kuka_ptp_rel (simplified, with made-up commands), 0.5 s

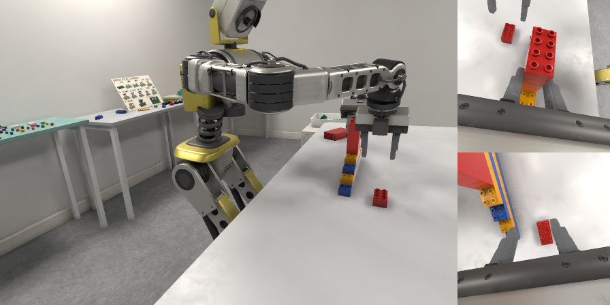R joints 84 35 -85 87 93 -79 -36, 501 -107 120, 2 26 -97, 100 -5 0, 54. L joints 65 44 -72 101 109 -57 -50, 436 40 131, -5 -76 -64, -100 6 0, 31. Torso joints 340. Base. Camera 476 -887 373, -45 84 -31, 89 45 -7

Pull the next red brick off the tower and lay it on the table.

R: PTP_REL {A1 6.53, A2 -8.48, A3 3.61, A4 1.80, A5 2.43, A6 -5.90, A7 12.12}
L: PTP_REL {A1 -0.02, A2 -0.06, A3 -0.04, A4 0.04, A5 -0.10, A6 0.07, A7 0.08}
L: GRIP(0.2)
